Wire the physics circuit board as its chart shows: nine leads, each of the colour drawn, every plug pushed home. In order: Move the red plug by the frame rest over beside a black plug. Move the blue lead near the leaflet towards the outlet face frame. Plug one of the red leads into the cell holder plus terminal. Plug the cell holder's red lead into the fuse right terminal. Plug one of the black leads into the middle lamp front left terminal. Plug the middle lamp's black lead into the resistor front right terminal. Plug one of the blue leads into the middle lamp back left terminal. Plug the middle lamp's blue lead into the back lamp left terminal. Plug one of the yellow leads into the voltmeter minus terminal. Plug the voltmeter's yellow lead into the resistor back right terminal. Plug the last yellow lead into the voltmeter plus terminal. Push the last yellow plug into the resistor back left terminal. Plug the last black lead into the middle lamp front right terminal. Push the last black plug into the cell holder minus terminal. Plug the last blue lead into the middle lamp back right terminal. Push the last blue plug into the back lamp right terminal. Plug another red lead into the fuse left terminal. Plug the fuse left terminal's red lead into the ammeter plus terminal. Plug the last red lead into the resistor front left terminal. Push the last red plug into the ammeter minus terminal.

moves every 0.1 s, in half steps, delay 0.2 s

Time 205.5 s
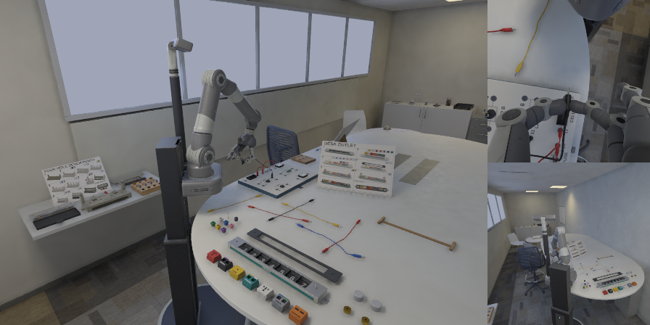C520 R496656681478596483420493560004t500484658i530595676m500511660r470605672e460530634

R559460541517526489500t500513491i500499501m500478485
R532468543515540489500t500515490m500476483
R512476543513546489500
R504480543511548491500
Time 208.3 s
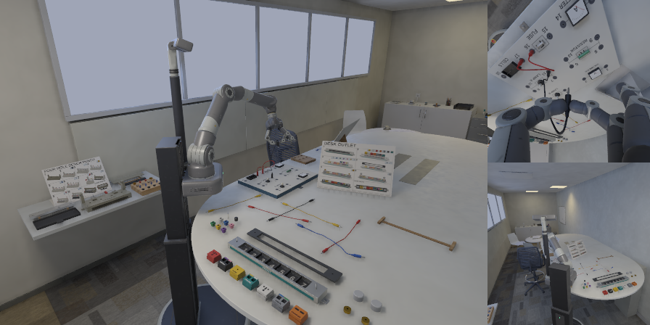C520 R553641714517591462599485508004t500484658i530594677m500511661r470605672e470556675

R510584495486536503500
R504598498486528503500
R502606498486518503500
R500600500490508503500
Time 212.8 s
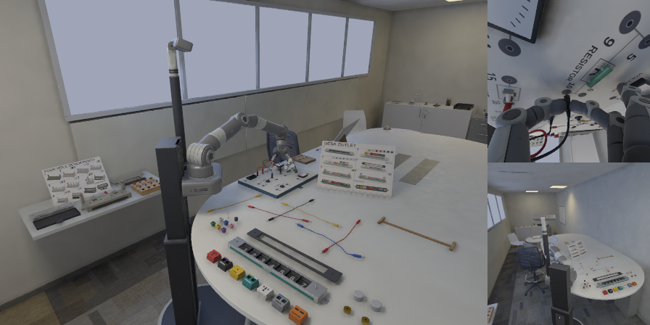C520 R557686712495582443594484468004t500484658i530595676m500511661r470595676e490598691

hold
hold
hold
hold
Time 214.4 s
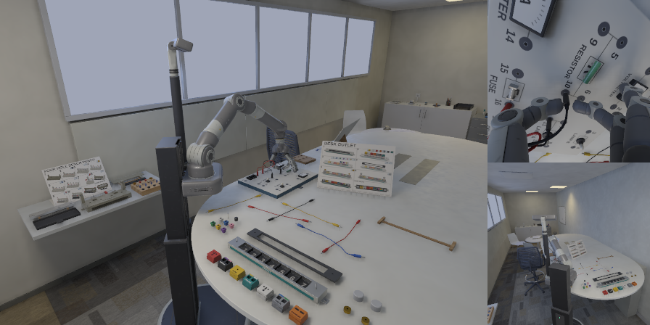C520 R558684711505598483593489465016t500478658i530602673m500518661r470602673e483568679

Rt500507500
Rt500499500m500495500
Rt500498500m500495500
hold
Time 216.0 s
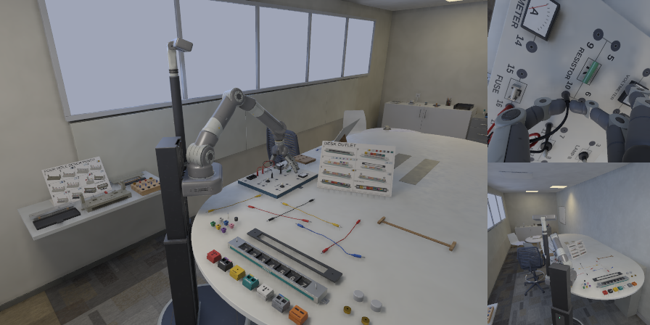C520 R557684711508600497593492464004t500483658i530605671m500510660r470605671e482559671

R500524498
R500526498
Ri500497501r500497501
R502516498
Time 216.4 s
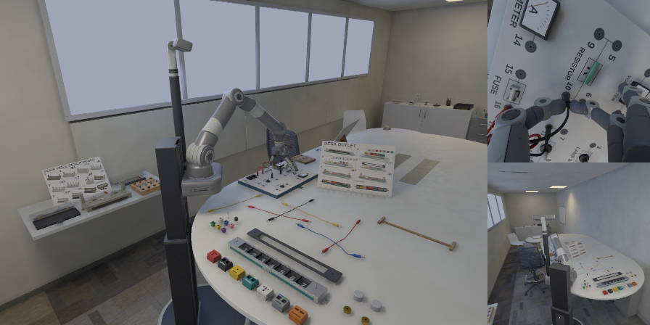C520 R557686711508600497593491464004t500483658i530597676m500511660r470597675e483559672

hold
hold
R502510498t500510495i500502499m500485493r500502499
R502504498t500506497i500513493m500493496r500512494
R504502502t500497500i500521488m500505500r500519490
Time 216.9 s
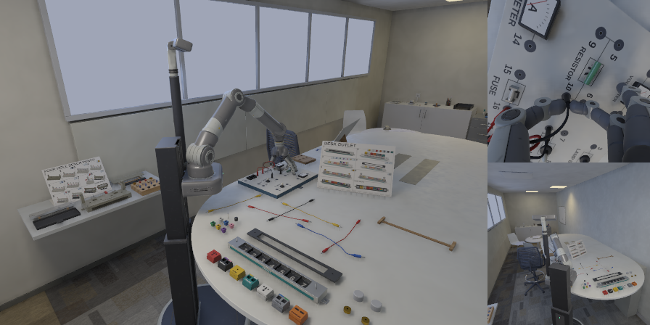C520 R557686711508600497593491464005t500483658i530594676m500511659r470595676e483560672

R505498509t500494501i500523486m500509501r500523486
R510490521t500493501i500520486m500511501r500519487
R513484533t500494500m500508501r500513490
R514478541t500497499m500503500r500507494
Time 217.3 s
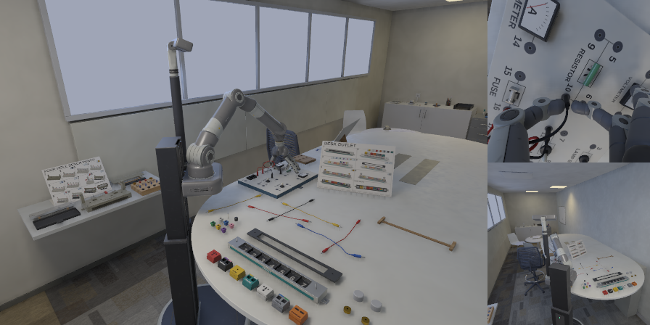C520 R558685712508600497593492464012t500480658i530615664m500516660r470615665e483560672

R514476541t500500499
R510484525i500501499
R503494506r500502498
Rr500503497
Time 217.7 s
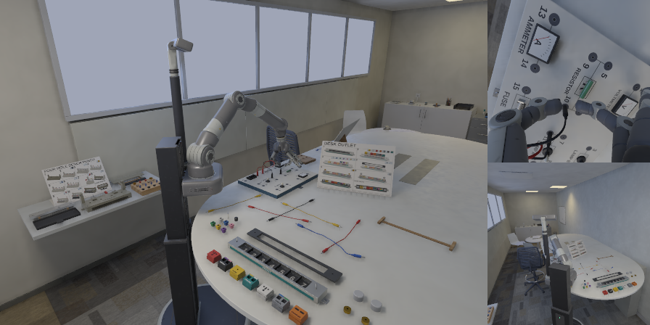C520 R561681721508600496593491464021t500477657i530624658m500521660r470623659e484563675

hold
hold
hold
R500478500
R500450500500502498500
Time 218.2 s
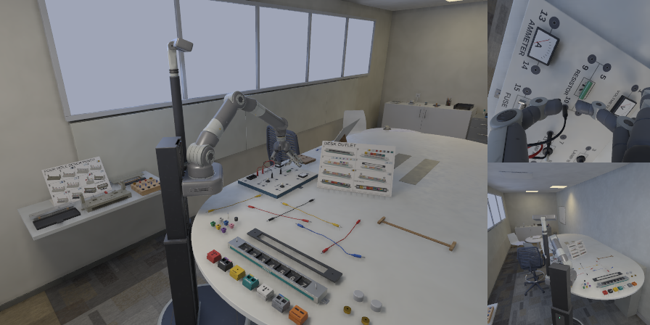C520 R561680721508600497593491464020t500477657i530624657m500521660r470622659e484564675

R500416498500504496500
R498396496498508496500
R501390486498512496500
R505400468496514496500
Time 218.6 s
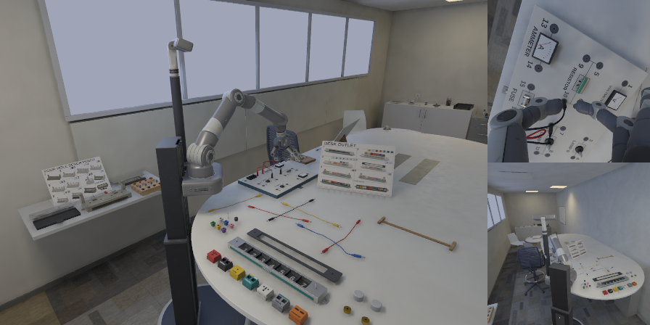C520 R562670721509600497592490463020t500477657i530624657m500521660r470622659e481559672

R510424437497514494500
R516452411497514494500
R519476395497516492500
R520492391499518492500
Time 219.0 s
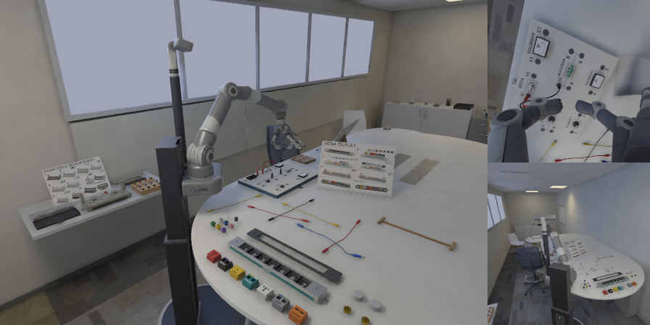C520 R563649713514599494587485454020t500477657i530624657m500521660r470622659e475549665

R518498393499518492500
R518498393497520490500e482478472
R517500395497520490500
R517500397499520488500
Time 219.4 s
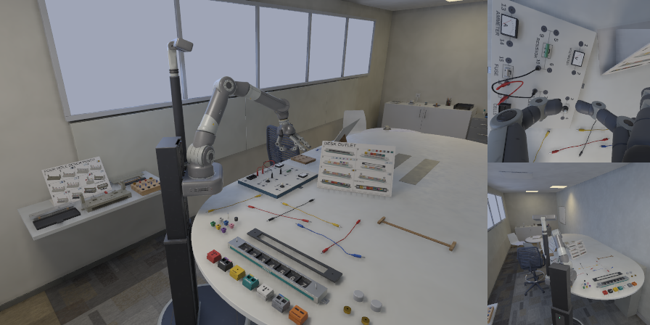C520 R567645689519598492579480443020t500477657i530624657m500521660r470622659e471541655

R519500395499522488500
R517500395499522488500
R517500397499520486500
R517500399499520486500
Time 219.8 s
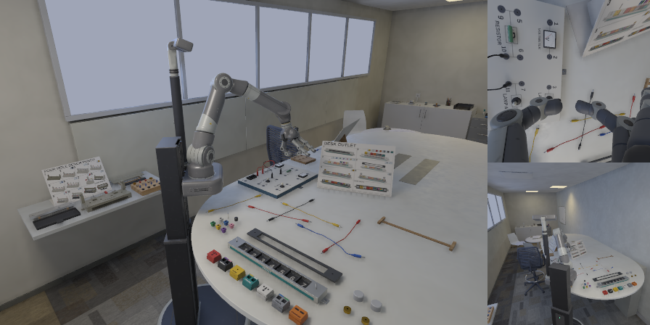C520 R571645666526596488567473431020t500477657i530624657m500521660r470622659e468537648

R517500399499522486500
R517500399501522486500
R517500399501522486500
R517500399501522484500
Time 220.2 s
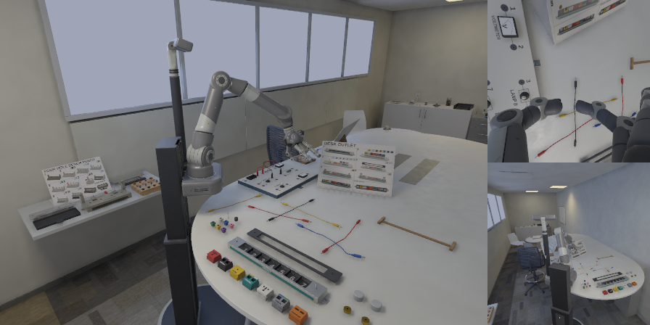C520 R575645642533593483552467421020t500477657i530624657m500521660r470622659e466534642

R517500399503520484500
R517500399503520484500
R517502397503522484500
R517502399503520484500
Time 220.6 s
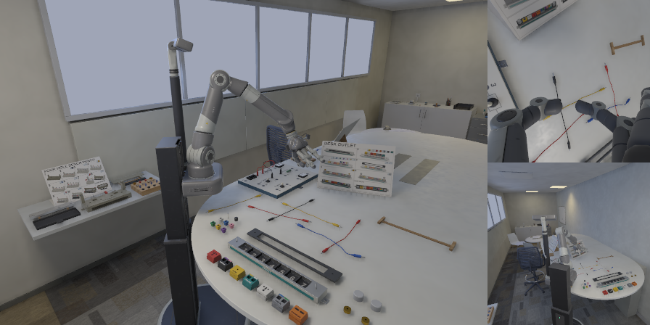C520 R580645620540589479534464413020t500477657i530625657m500521660r470622659e467532637

R517500399504520482500
R517500397504520482500
R517504397506518482500
R517508401505518484500
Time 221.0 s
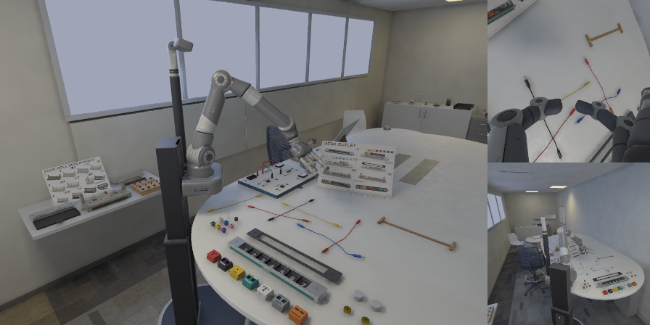C520 R584645597547584475515464408020t500477657i530624657m500521660r470622659e471532633

R516512411503516486500
R515514423503512486500
R512516431505512486500
R510518435505510488500
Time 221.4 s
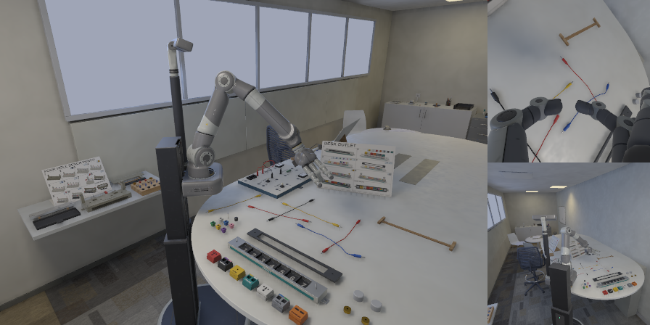C520 R587647574553580471498467406020t500477657i530625657m500521660r470622659e477533625

R511520439503510490500
R511522443503508490500
R511524445505508490500
R509524441505508490500
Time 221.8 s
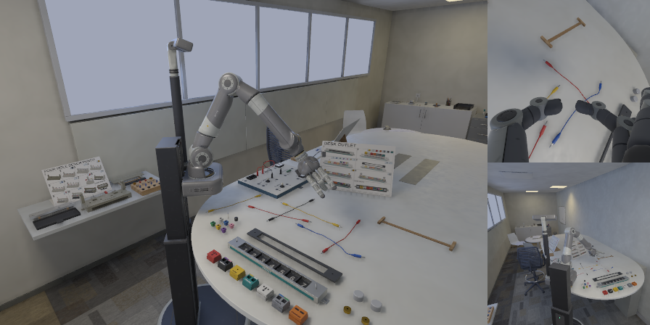C520 R590651559557576469487471405020t500477657i530625657m500521660r470622659e483535615

R509526443505508490500
R511530439505508488500
R515536425505510488500e527528426
R516544411505510488500e529536422
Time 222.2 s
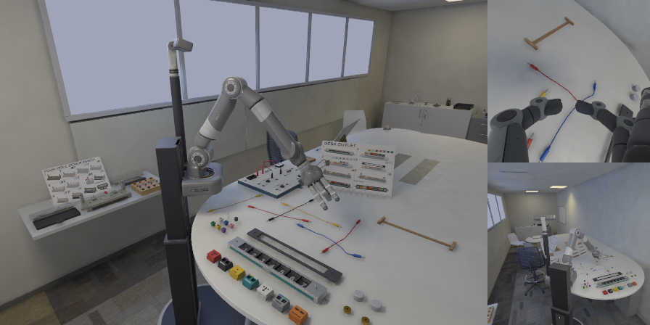C520 R592656548560573467480474405020t500477657i530625657m500521660r470622659e488538601

R516548407505508486500
R517550403505510486500
R515552399505508488500
R516554407505506490500
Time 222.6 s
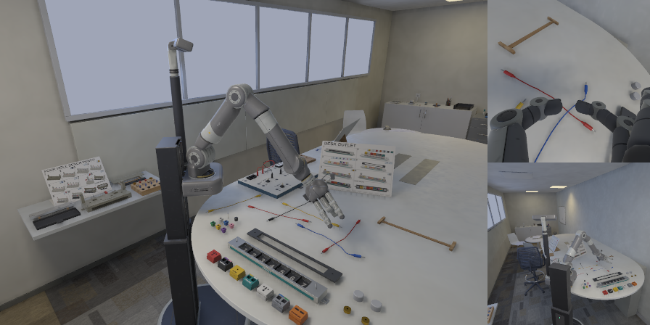C520 R596665530563570466471480406020t500477657i530625657m500521660r470622659e493545583

R513554423503506492500
R509550447503504494500
R504538476
R500524496
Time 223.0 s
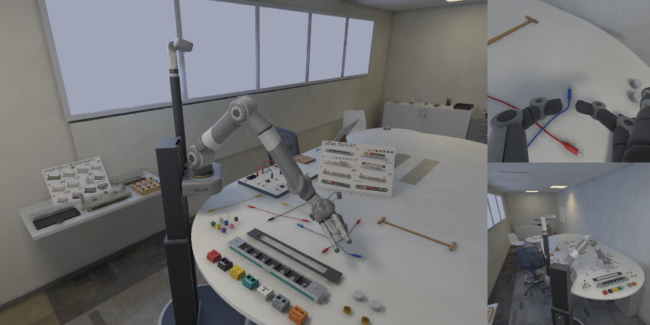C520 R600678507566566464463487408020t500477657i530625657m500521660r470622659e497558564

R500512502
R500504502
hold
hold
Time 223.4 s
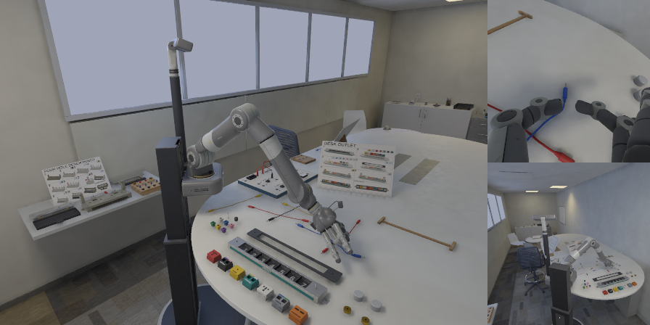C520 R600684504567565464462488408020t500477657i530625657m500521660r470622659e498563559

hold
R512510495
R527522488
R538532483
R540536483498500500500
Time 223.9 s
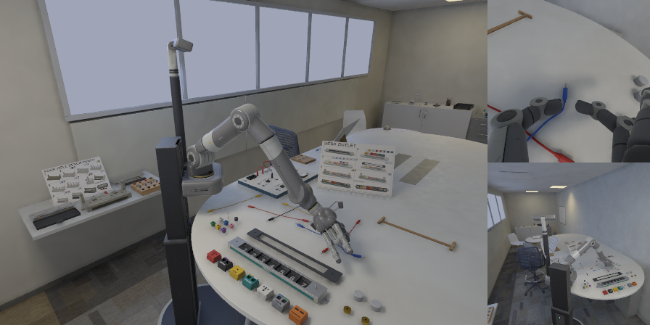C520 R601685503567565464462488408020t500477657i530625657m500521660r470622659e499564559

R527536488
R512534495
R504524498
R500514500t500504500m500496500r500503497
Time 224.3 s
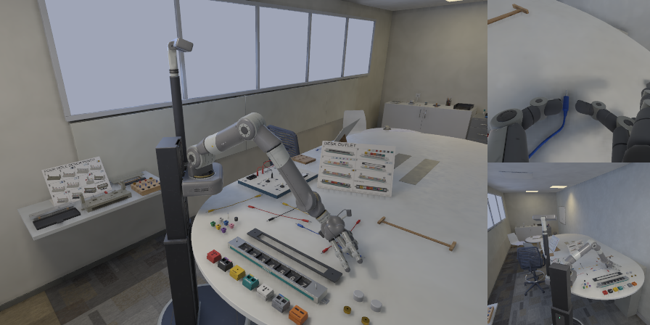C520 R609693500567565464463487408020t500477657i530625657m500521660r470622659e505574557

Rm500495500
Rt500504500m500495500
R500502502t500504500m500495500
Rm500495500
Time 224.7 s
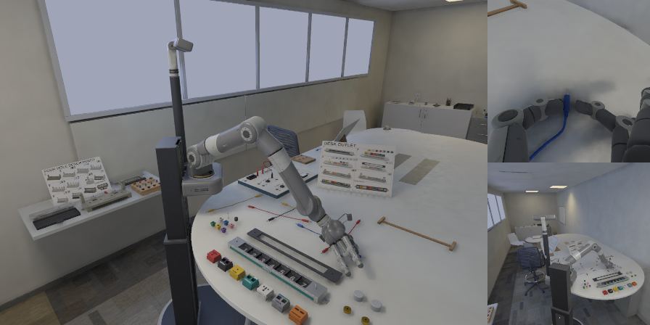C520 R610696500567565463462487408016t500480658i530625657m500519660r470622659e507577556

Rt500503500m500495500
Rt500503500m500495500
Rt500504500m500495500
Rt500499500m500498500
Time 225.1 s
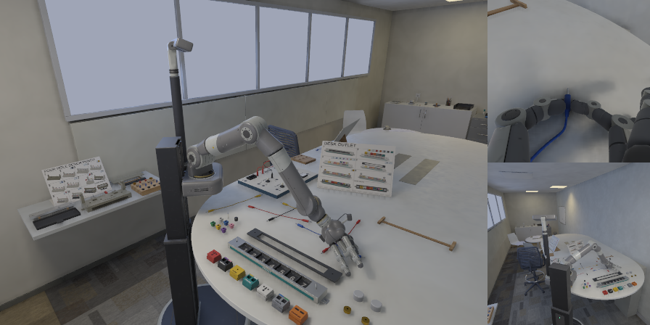C520 R610696500567565463463486408007t500483658i530625657m500513660r470622659e507577556

Rt500504497i500497502m500491495r500501499
Rt500510493i500493506m500483488r500498502
Rt500515491i500493506m500477483r500494505
R500500500i500492506r500491507
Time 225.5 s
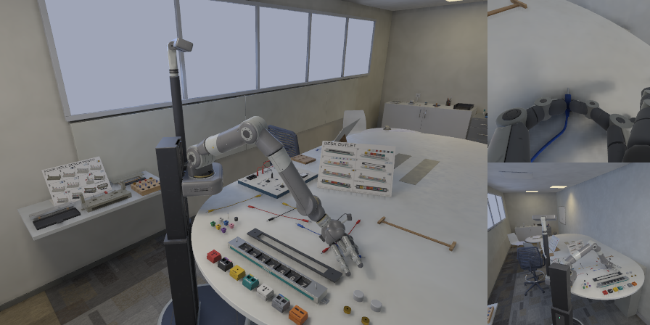C520 R609696500567565463463487408004t500484658i530624658m500511661r470622659e507577556

R500498500t500516490i500492506m500475483r500490508
R502494502i500492506r500492506
R502486502i500492505r500492506
R502480500i500492505r500492506
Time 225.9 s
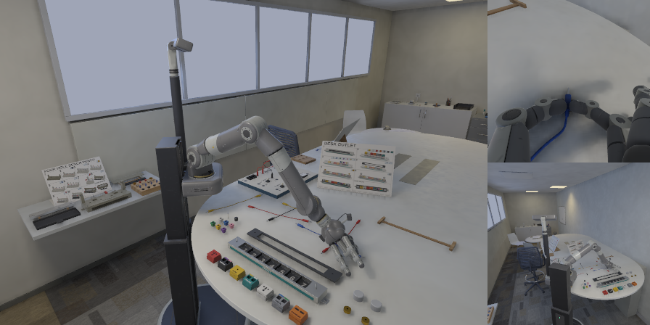C520 R609696500566565463462486408004t500484658i530615665m500511661r470619662e507576556

R500486500i500492505r500496503
Rt500513492i500492505m500479486r500498501
Rt500509494i500492505m500485490r500498501
Rt500508495i500493504m500487492
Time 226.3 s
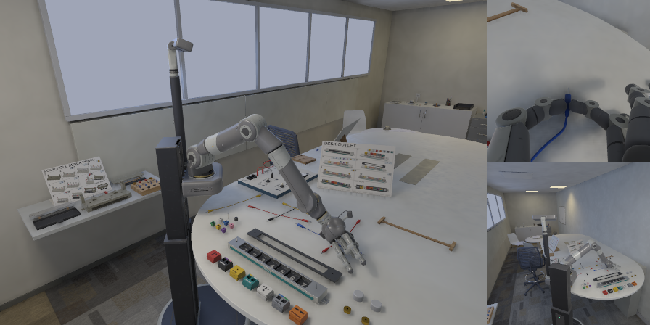C520 R609693500567565463462487408004t500484658i530606671m500511661r470608670e506574557

Ri500496502r500497501
Ri500499500r500497502
Rr500496502
Ri500499500r500496502
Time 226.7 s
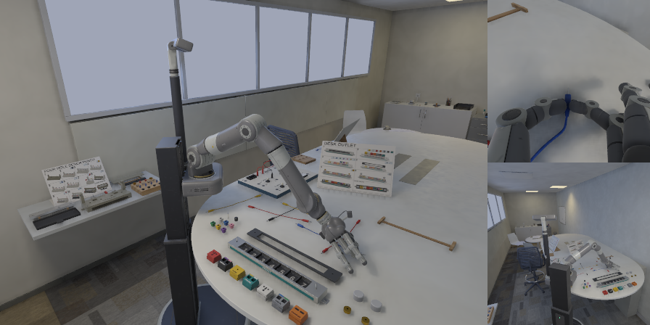C520 R609693500567565463462487408004t500484658i530597676m500511661r470605672e506574557

R500498500i500498500r500498501
R500492500i500497501r500498501
R500486500r500497501
R498474504
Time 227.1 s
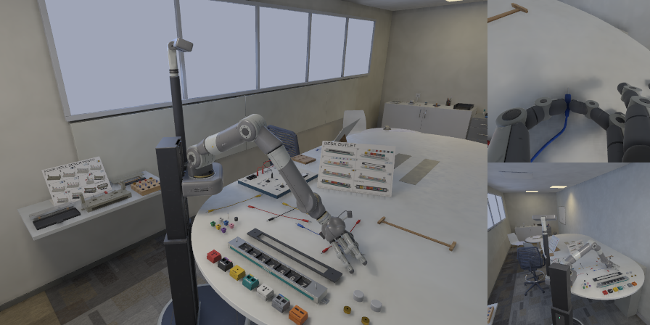C520 R609693500567565463462487408004t500484658i530595676m500511661r470601674e506574557

R495464508500500498500
R493450511498500496500r500497501
R491442513498500496500
R488430517497500494500e477450530
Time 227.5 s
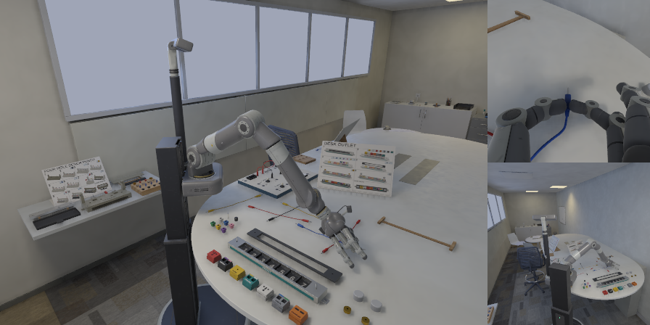C520 R609686501567564463462487408004t500484658i530594676m500511661r470598675e504570558

R486420521497500492500m500486491r500498501
R486408527497500492500
R483398529497500490500t500510494m500484489
R481390532495500488500t500511493m500481488
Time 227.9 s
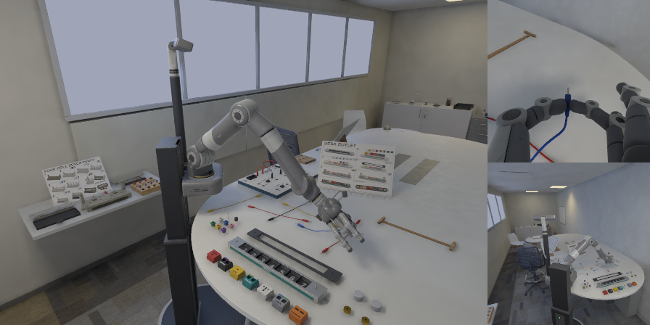C520 R606669505571559462461487409004t500484658i530594676m500511661r470595676e498559564

R479384534493500487500t500513492m500479486
R477382536493500485500t500514491m500477484
R477384538495500486500t500516490m500475482
R477384538495500486500
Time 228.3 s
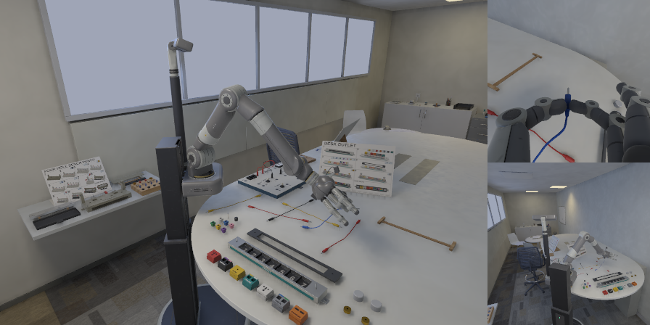C520 R602644513576550459460487409004t500484658i530594676m500511661r470594676e486545574

R477384538493500483500
R479384538493500483500
R479384538493500485500
R479384538493500485500
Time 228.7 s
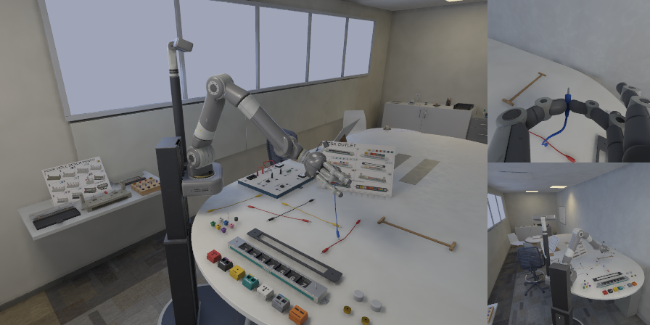C520 R597621520581540457458487410004t500484659i530594676m500511661r470594676e471533586

R478388542493500483500
R480394546493500483500
R483402553493500485500
R487412561493500485500
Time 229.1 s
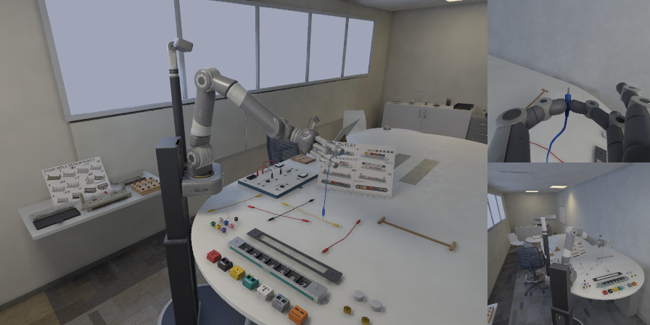C520 R591592530585526455457488411004t500484659i530594676m500511661r470594676e457527599

R490426571493500483500
R493438580493500483500
R496448586493500485500
R502460595493498485500
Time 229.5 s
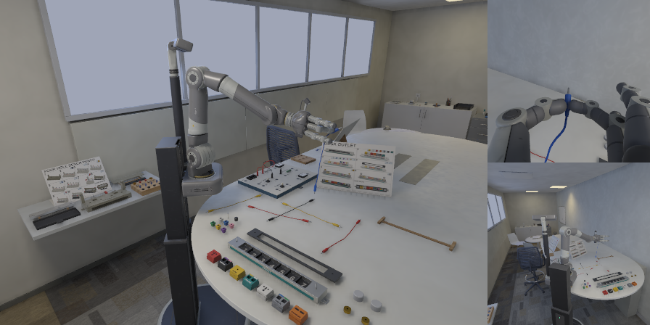C520 R588573545588513454455489411004t500484659i530594676m500511661r470594676e445525610

R503470603493498483500
R506482611493500483500
R510492617495500486500
R512498617495500488500
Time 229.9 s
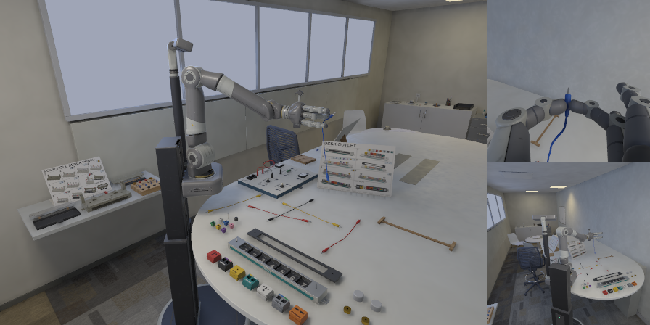C520 R588564567589501454455490411004t500484659i530594676m500511661r470594677e438525616

R512502612495500488500
R511502599495500490500
R510502587497500492500
R507500577499498492500
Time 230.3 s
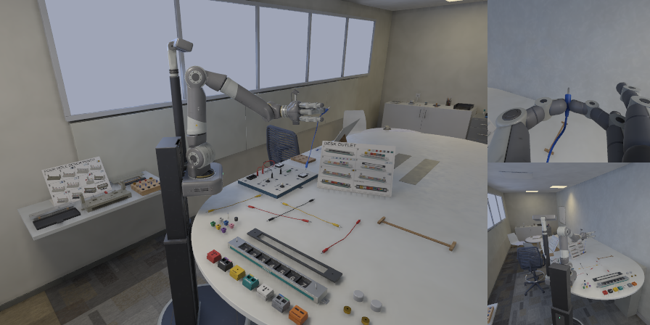C520 R590564593588491454453491412004t500484659i530594676m500511661r470594677e441525616

R506500567499498494500
R505500553498500496500t500513492i500499500m500479486r500499500
R504500541498500496500t500509494i500497501m500484490r500496501
R503500528t500508495i500498501m500487492r500498501
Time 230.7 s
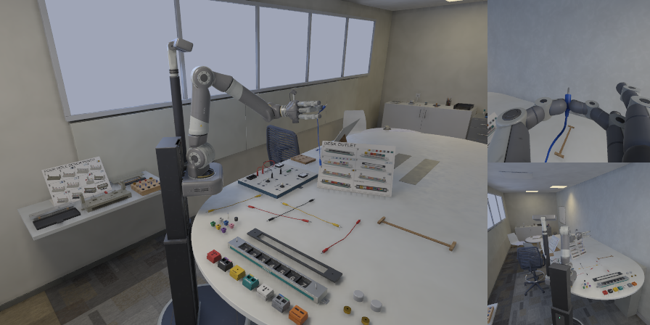C520 R592564609588486455453492412004t500484659i530594676m500511661r470594677e448525614

R503500516i500500501
Ri500501500r500502499
R500500502
hold
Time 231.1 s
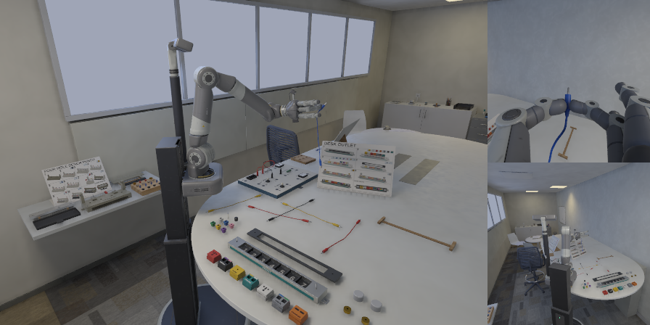C520 R592564615588484455453492412004t500484658i530593677m500511661r470592677e453526613

Ri500501499
hold
hold
hold
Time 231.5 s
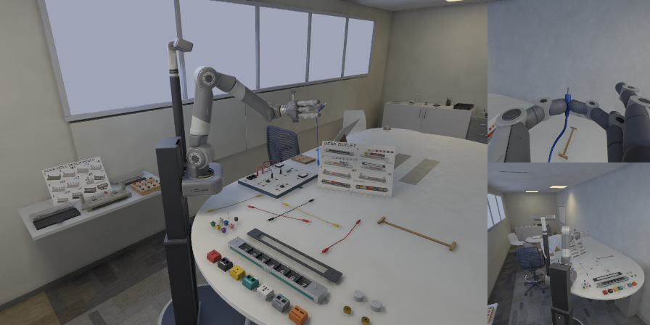C520 R592564615588484455453492412004t500484658i530593677m500511661r470593676e453526613

hold
hold
hold
hold
